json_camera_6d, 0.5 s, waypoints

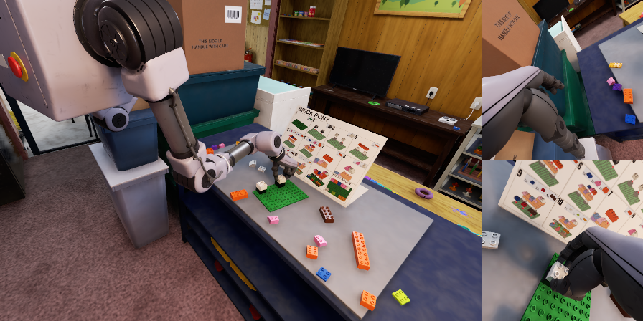R 169 68 995, -6 84 53, 87 -22 45, 25, tips 16 25 124, 22 65 125, 5 65 125, -12 43 56, -28 40 51. L -347 -343 1047, -5 84 53, -56 42 -72, 96, tips 15 12 123, 26 -105 124, 5 -106 125, -16 -106 122, -40 -102 103. Base. Camera 642, 5 -84 -53
{"right": {"position": [0.169, 0.068, 0.995], "rotation": [-0.497, -0.491, 0.716, 0.866, -0.220, 0.450], "gripper": 0.025, "thumb": [0.016, 0.025, 0.124], "index": [0.022, 0.065, 0.125], "middle": [0.005, 0.065, 0.125], "ring": [-0.012, 0.043, 0.056], "little": [-0.028, 0.040, 0.051]}, "left": {"position": [-0.347, -0.343, 1.047], "rotation": [0.829, 0.336, -0.446, -0.556, 0.419, -0.718], "gripper": 0.096, "thumb": [0.015, 0.012, 0.123], "index": [0.026, -0.105, 0.124], "middle": [0.005, -0.106, 0.125], "ring": [-0.016, -0.106, 0.122], "little": [-0.040, -0.102, 0.103]}, "base": [0.000, 0.000, 0.000]}

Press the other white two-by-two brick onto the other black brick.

{"right": {"position": [0.166, 0.078, 0.999], "rotation": [-0.487, -0.490, 0.723, 0.872, -0.220, 0.438], "gripper": 0.011, "thumb": [0.021, 0.060, 0.110], "index": [0.021, 0.048, 0.119], "middle": [0.005, 0.048, 0.117], "ring": [-0.012, 0.043, 0.055], "little": [-0.028, 0.040, 0.051]}, "left": {"position": [-0.347, -0.343, 1.048], "rotation": [0.829, 0.337, -0.446, -0.556, 0.419, -0.718], "gripper": 0.096, "thumb": [0.015, 0.012, 0.123], "index": [0.026, -0.105, 0.124], "middle": [0.005, -0.106, 0.125], "ring": [-0.016, -0.106, 0.122], "little": [-0.040, -0.102, 0.103]}, "base": [0.000, 0.000, 0.000]}
